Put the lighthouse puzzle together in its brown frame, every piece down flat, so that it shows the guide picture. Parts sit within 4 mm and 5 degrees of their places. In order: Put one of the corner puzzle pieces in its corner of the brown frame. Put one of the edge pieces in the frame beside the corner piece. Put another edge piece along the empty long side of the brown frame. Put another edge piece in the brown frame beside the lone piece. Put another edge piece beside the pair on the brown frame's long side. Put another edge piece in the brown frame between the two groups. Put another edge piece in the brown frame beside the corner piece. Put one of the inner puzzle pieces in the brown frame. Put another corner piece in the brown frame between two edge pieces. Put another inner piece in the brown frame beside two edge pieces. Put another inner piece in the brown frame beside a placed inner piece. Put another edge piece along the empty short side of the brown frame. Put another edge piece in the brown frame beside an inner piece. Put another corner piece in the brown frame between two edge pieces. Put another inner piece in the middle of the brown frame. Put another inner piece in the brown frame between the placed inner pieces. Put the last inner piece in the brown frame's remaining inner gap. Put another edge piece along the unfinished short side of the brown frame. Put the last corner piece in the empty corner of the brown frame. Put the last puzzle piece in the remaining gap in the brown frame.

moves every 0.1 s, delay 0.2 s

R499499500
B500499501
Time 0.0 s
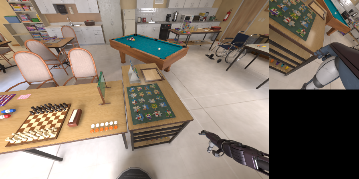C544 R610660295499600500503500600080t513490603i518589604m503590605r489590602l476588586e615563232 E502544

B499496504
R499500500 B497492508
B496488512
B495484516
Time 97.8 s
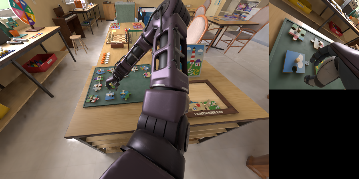C548 R459611350502600501404502527031t512517605i520561605m505561605r492534555l482533550e525516334 E440548

R441500483499455502500e443519501
R449501485500461502500e457525502
R464502490500472502500e472525503
R478502494500483501500e484520503
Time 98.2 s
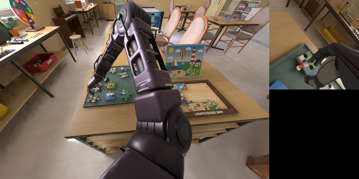C548 R435612343501600500408501462031t512517605i520561605m505561605r492534555l482533550e498519334 E440548

R490501497500492501500
hold
R499499500
hold
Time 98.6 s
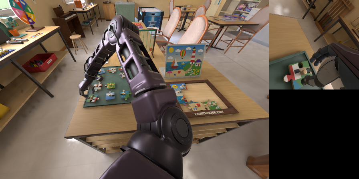C548 R426613340501600500419501442031t512517605i520561605m505561605r492534555l482533550e489526335 E440548

hold
R501505499t501505500i500495500m500495500
R502511500
R502514500t500505500i500494500m500494500
R502514499t500505500i500494500m500494500
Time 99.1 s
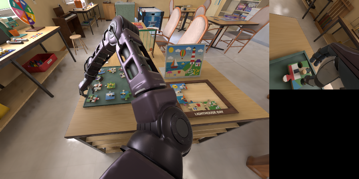C548 R426613341500600500419500442029t512518605i520560606m505560606r492534555l482533550e489527335 E440548

R501512498t500504500i500494500m500494500
R500508498t500504500i500494500m500494500
R500503499t500504500i500494500m500494500
Rt500505500i500494500m500494500
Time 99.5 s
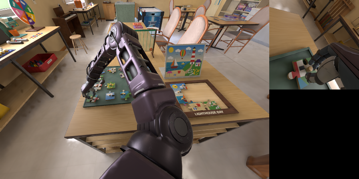C548 R427619341500600500419500442015t513525605i520552606m505552606r492534555l482533550e488531336 E440548

Rt500505500i500493500m500494500
Rt500502499i500496499m500499499
Rt500505498i499497498m500498498r500500499l501500499
Ri499498498r500500498l501500498
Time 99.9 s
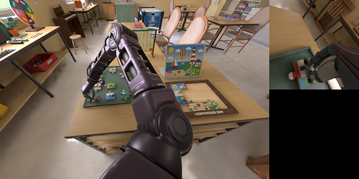C548 R427620341500600500418500442006t513528605i520547606m505546606r492534555l482533550e488532336 E440548

R500500499i499501499r500500497
R500496499t502506499i500501499l500500498
R500490499
R505484501500503500500i500500499r499501498
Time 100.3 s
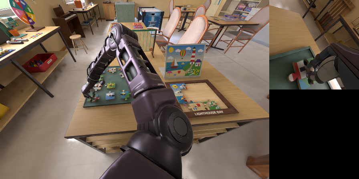C548 R427620341500600500418500442005t512527605i520544606m505545605r492534553l483533548e488532336 E440548

R514479504500509500500
R529478510500519500500
R547483517500531500500
R560489520501539500500
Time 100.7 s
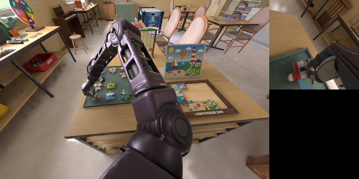C548 R429615342500600500415500447005t512527605i520544606m505545605r491535551l482533547e492527336 E440548

R564494520501543500500
R566496518500544500500
R566497517500544500500
R567498515500545499500
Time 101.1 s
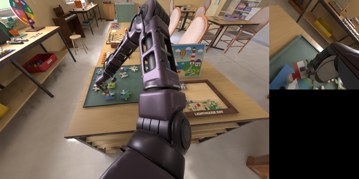C548 R451610350499600501400499495005t512527605i520544606m505545605r491535551l482533547e515517335 E440548

R567499514500545499500
R567500512500545499500e543496481
R566500510500544499500i500500499m500499500l500501499e535495480
R567499509500545499500e528493479
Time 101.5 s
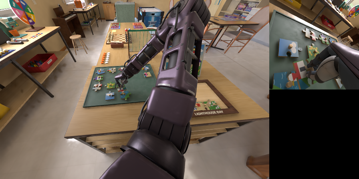C548 R478609356499600500417499556005t512527605i520544606m505545605r491535551l482533547e539515329 E440548

R567499507500545499500e522492480
R567499505500545498500e516491483
R567499503500544498500e511491485
R567499502501545499500e507491487
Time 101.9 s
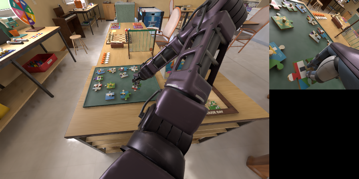C548 R505609360498600500466499594005t512527605i520544606m505545606r491535551l482534546e552513321 E440548

R567499500501545499500
R568498498500545499500
R567498497500545499500
R567498495500546499500
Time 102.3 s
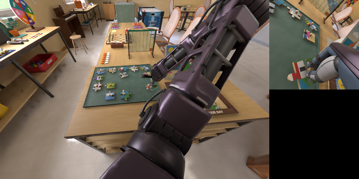C548 R533610360498600500528500596005t512527605i520544606m505545606r491535551l482534546e557510315 E440548

R566498493500545499500
R567497491500545499500
R567497489500545499500
R567498487500545499500
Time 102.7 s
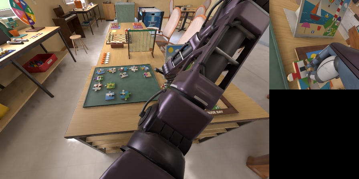C548 R560610358498600500580501560005t512527605i520544606m505545606r491535551l482534546e557508312 E440548

R567498485500545499500
R567498483500544499500
R568498481500545499500
R563499481500542499500
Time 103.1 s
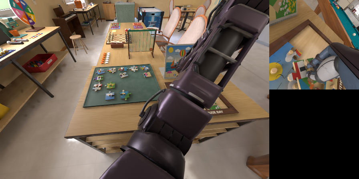C548 R587610352498600500600502501005t512527605i520544606m505545606r491535551l482534546e558510313 E440548

R558500481500539499500
R546502484500531499500
R530505489501521499500
R517504494501512499500
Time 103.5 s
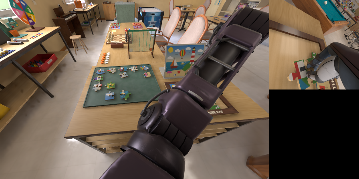C548 R613611344498600500583501444005t512527605i520544606m505545606r491535551l482534546e566521314 E440548

hold
R501499499
hold
hold
